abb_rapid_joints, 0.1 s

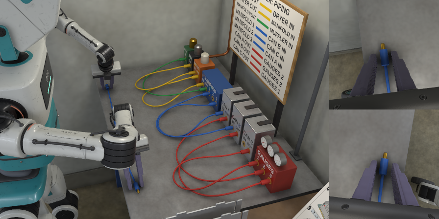R joints 89 21 -111 108 -103 95 -10, 389 -160 866, 8 -42 -90, -98 -18 0, 29. L joints 86 82 -111 123 60 -90 143, 313 476 867, -5 42 -91, 99 11 0, 29. Torso joints 395. Base. Camera 358 -976 1815, 13 78 -61, 99 -16 0
T_ROB_R: MoveAbsJ [88.6,20.6,-111.0,108.2,-103.0,94.9,-10.2], vmax, fine, tool0;
T_ROB_R: g_MoveTo 29.4;
T_ROB_L: MoveAbsJ [86.4,82.4,-111.1,123.4,59.6,-89.7,142.6], vmax, fine, tool0;
T_ROB_L: g_MoveTo 29.4;
Set_torso [394.9];
Set_base [0.0,0.0,0.0];

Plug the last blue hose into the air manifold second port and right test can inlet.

T_ROB_R: MoveAbsJ [88.6,20.6,-111.0,108.1,-102.9,94.9,-10.2], vmax, fine, tool0;
T_ROB_R: g_MoveTo 0.4;
T_ROB_L: MoveAbsJ [86.4,82.5,-111.1,123.4,59.5,-89.6,142.6], vmax, fine, tool0;
T_ROB_L: g_MoveTo 0.4;
Set_base [0.2,0.0,0.0];
